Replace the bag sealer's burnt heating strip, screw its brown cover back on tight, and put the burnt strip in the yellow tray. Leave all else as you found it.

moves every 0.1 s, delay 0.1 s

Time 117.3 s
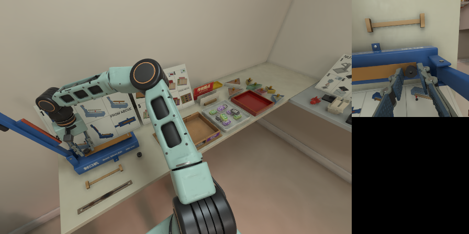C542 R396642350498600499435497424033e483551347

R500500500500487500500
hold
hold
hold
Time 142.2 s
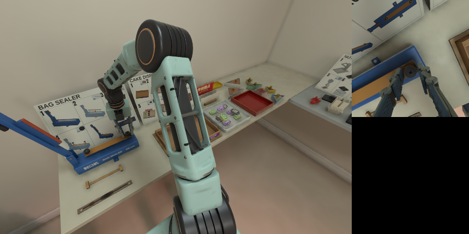C542 R438641376500600500586500552034e498525331

R499500500500440499500
R500500500500440500500e516509513
R501500500500440500500
R501501500500440499500
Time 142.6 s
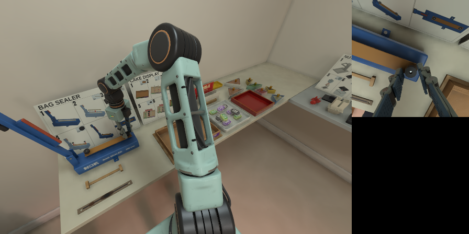C542 R438641377500600500513500599034e504528336

R499500500500440499500
R499500500500440500500e515514515
R500500500500441500500
R501501500500440500500
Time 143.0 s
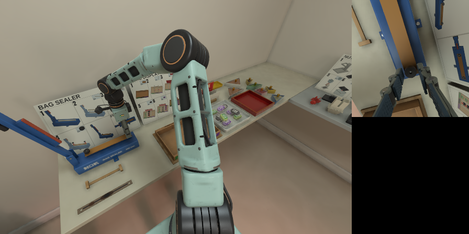C542 R437641377500600500430500572034e510534342

R500500500500441500500
R500500500500444499467e511516512
R500500500500465499500
hold
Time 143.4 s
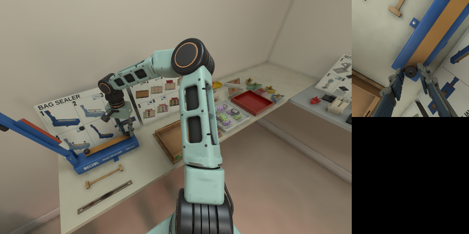C542 R438641377500600500400500504032e513538346

hold
hold
R500500500500500500500
R500500500500504500500
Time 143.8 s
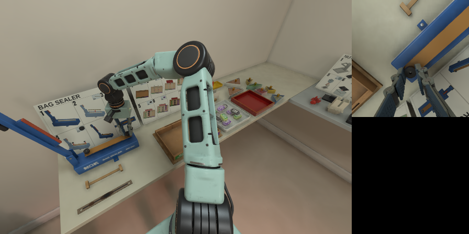C542 R438641377500600500400500493024e514539347

R500500500500525500500
R500500500500547501500
R500500500500557500500
R500500500500560500500e488486488
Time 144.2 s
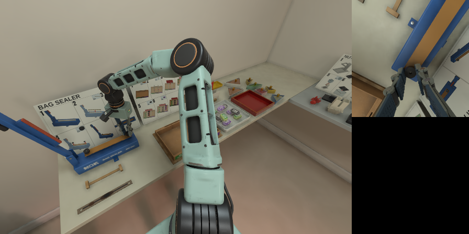C542 R437641377500600500404500528024e512537344

R501500500500561500500
R501500500500560500500
R501500500500559500500
R501500500500560500500e487490488
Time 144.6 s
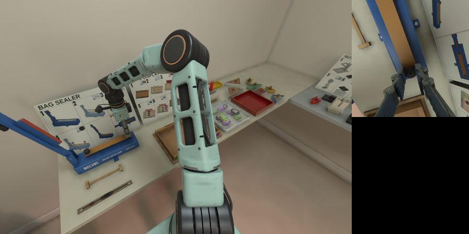C542 R437641377499600500462500593024e506531339

R501500499500561500500
R501500499500560500500
R501501499499560500500
R501501499499559500500
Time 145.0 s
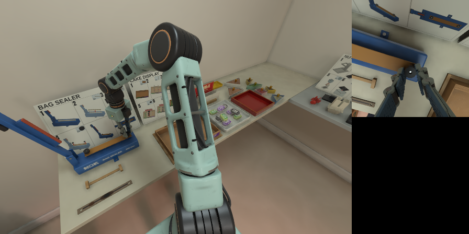C542 R437641377499600500549500587024e500526333

R501501499499560500500e487495490
R501501499500559500500
R501501499500560500500
R501501499499560501500
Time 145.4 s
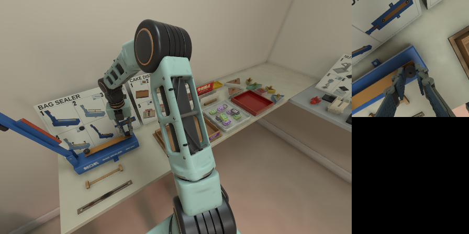C542 R437641377500600500599500516023e494524328

R501501499500561501500e489497491
R500501499500561500500
R500501499500560500500
R500501499500560500500
